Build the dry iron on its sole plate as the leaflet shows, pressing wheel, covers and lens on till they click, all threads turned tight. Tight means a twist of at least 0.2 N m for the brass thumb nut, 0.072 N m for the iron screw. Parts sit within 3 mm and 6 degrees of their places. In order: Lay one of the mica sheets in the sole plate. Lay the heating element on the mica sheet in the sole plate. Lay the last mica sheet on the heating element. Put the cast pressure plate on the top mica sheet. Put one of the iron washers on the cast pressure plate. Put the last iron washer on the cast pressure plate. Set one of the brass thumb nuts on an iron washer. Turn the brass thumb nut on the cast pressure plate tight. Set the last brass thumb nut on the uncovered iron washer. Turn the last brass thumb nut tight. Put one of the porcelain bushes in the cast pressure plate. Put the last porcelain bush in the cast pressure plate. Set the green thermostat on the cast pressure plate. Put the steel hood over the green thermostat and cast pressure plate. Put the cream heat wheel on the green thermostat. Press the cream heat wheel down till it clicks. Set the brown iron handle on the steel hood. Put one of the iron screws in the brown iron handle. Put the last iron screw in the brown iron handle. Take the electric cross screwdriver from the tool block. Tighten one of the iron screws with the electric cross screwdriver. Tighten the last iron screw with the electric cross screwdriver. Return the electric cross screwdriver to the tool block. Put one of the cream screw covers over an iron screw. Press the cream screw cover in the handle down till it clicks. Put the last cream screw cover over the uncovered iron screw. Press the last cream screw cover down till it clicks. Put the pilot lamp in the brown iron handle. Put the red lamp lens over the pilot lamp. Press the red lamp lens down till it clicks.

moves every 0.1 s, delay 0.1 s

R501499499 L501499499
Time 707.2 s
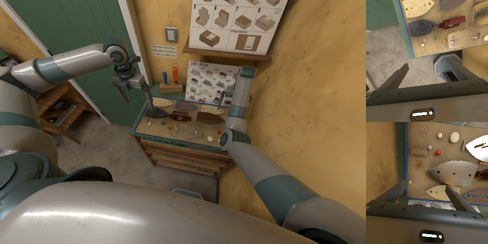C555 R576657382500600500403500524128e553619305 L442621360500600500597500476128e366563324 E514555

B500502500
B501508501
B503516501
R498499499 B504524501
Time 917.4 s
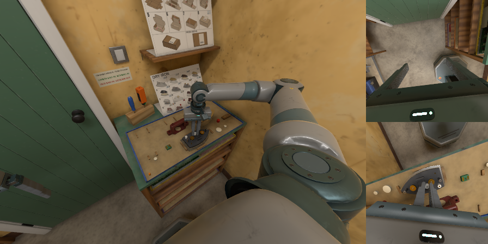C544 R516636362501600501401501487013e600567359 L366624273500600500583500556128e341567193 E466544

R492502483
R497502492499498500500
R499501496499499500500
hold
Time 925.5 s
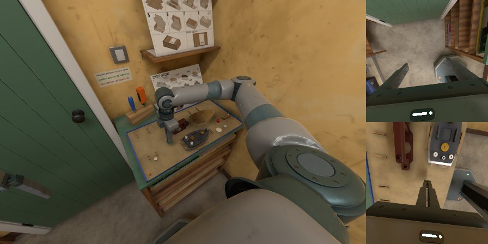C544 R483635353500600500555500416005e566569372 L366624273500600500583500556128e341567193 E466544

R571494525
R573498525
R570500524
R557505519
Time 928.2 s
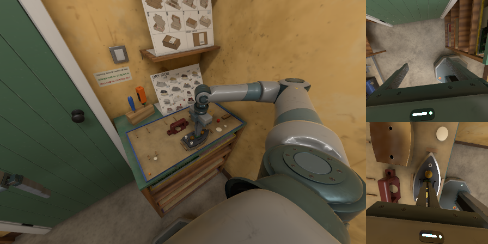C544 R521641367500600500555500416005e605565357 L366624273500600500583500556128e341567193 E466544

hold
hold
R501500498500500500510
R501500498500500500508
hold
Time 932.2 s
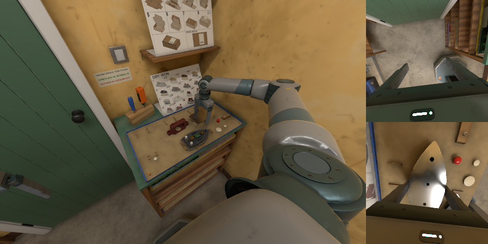C544 R532648409500600500555500416109e600568359 L366624273500600500583500556128e341567193 E466544

R497443495
R488444486
R478455475
R465472462
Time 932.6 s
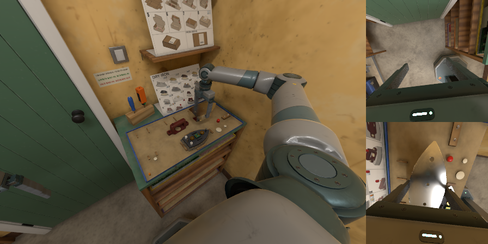C544 R529631407500600500555500416109e601562359 L366624273500600500583500556128e341567193 E466544

R455485452
R450495447e475502513
R451499448e472501514
R461506458
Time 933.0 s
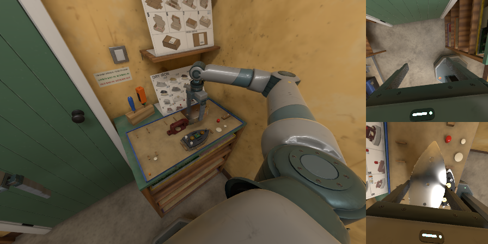C544 R515626392500600500555500416109e596561362 L366624273500600500583500556128e341567193 E466544

R473513470
R486517484
R495516492
R500510497
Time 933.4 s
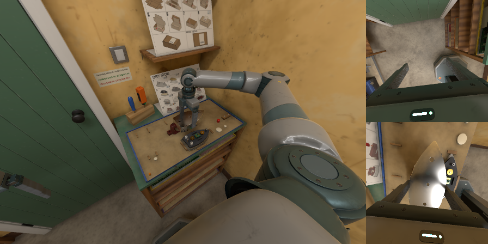C544 R506631383500600500555500416109e590562365 L366624273500600500583500556128e341567193 E466544

hold
hold
hold
hold
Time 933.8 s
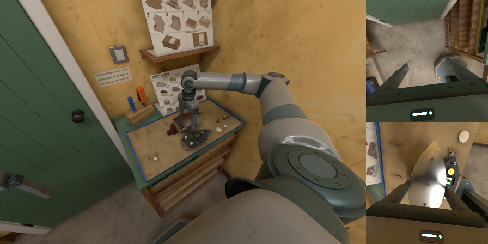C544 R506632383499600500555501416109e590564365 L366624273500600500583500556128e341567193 E466544

R501501499
hold
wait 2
R508501490
R514502479
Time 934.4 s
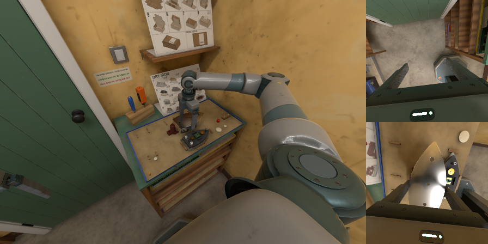C544 R506632383499600500555501416109e590564365 L366624273500600500583500556128e341567193 E466544

R523502467
R526502461
R527501460
R524504464
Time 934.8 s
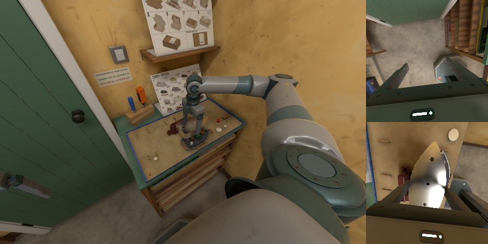C544 R513633373500600500555500416109e596564362 L366624273500600500583500556128e341567193 E466544

R516511475
R508520487
R503525495
R501525499
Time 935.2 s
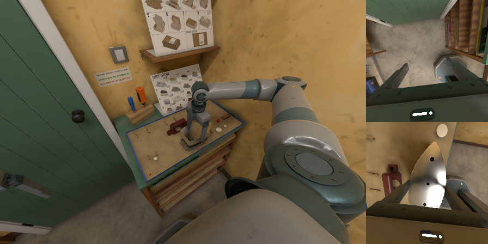C544 R517638365500600500555500416109e602565359 L366624274500600500583500556128e341567193 E466544

R501520499
R501513499
R501508499
R500505499
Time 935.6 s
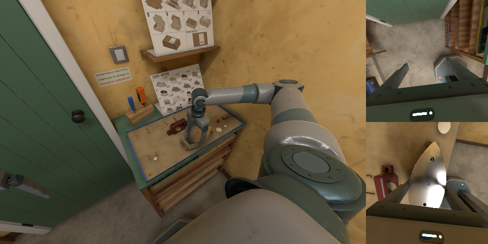C544 R518645365500600500555500416109e602567358 L366624273500600500583500556128e341567193 E466544

R500504499
R499504499
R499504499
R500505499
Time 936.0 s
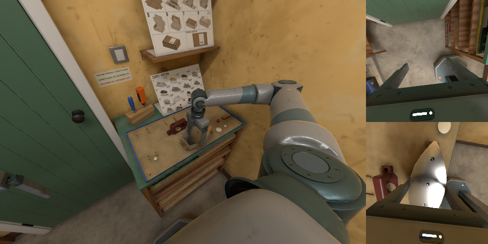C544 R518646365501600500555500416109e601568359 L366624274500600500583500556128e341567193 E466544

R500506499
hold
hold
R500502499
R500498499
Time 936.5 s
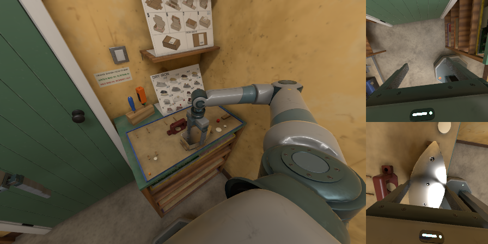C544 R518646366501600500555500416109e601568359 L366624274500600500583500556128e341567194 E466544

R500497499
hold
hold
hold
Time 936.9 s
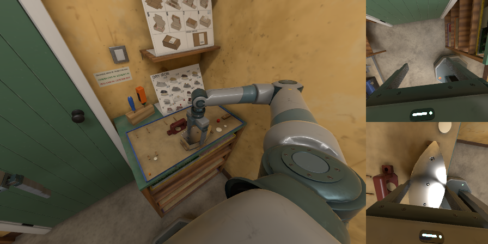C544 R518645365500600500555500416109e602568358 L366624273500600500583500556128e341567193 E466544

hold
hold
R500498499
Re497496502
R500499499
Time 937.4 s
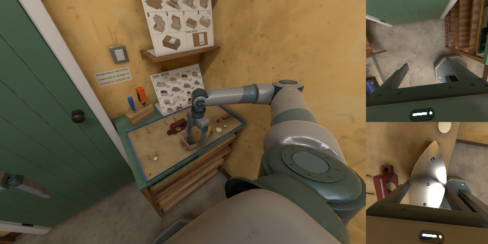C544 R518645365500600500555500416109e602568358 L366624273500600500583500556128e341567193 E466544

R500501499
R500503499
R500503499
R500503499
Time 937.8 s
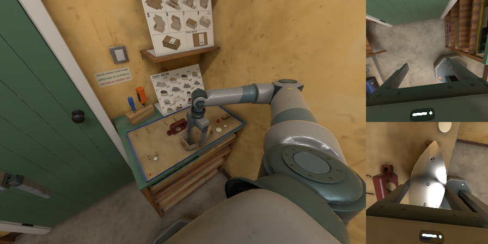C544 R518646365500600500555500416109e602567358 L366624273500600500583500556128e341567193 E466544

R500503499
hold
R501501499
hold
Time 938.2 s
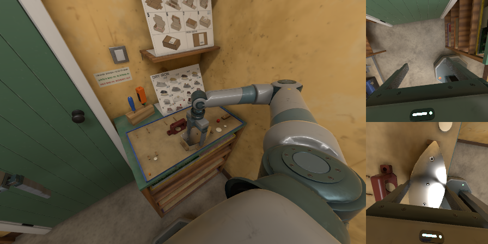C544 R517647365500600500555500416109e601568359 L366624273500600500583500556128e341567193 E466544

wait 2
R500500499
R500502499500500500510
R500502499500500500509
hold
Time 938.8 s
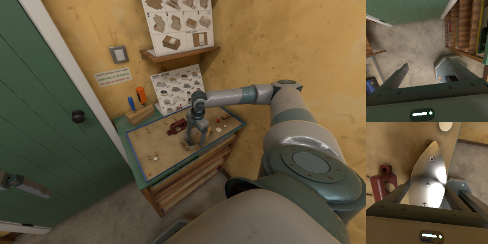C544 R518648365500600500555500417117e601568359 L366624273500600500583500556128e341567193 E466544

hold
hold
hold
R501487499
R501474499
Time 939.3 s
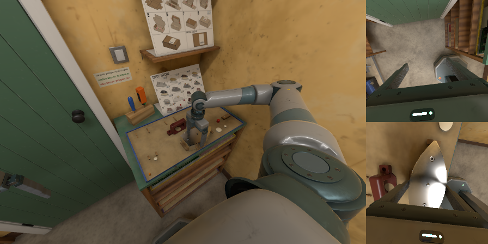C544 R517648365500600500555500417118e601568359 L366624273500600500583500556128e341567193 E466544

R504457501
R510449504500500500460
R524454511500500500460
R540467519500500500460
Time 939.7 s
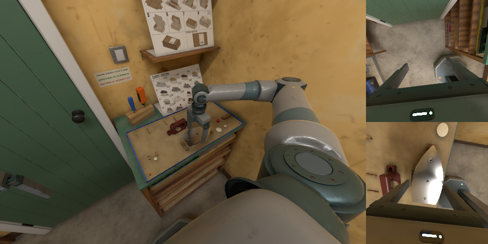C544 R519637365500600500555500417106e603564358 L366624273500600500583500556128e341567193 E466544

R556482526500500500470
R566491531
R570497533
R569502532
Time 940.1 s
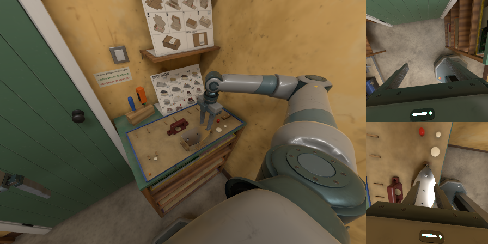C544 R534629373500600500555500417048e616559349 L366624273500600500583500556128e341567193 E466544

R558511528
R545522521
R528531513
R515536506
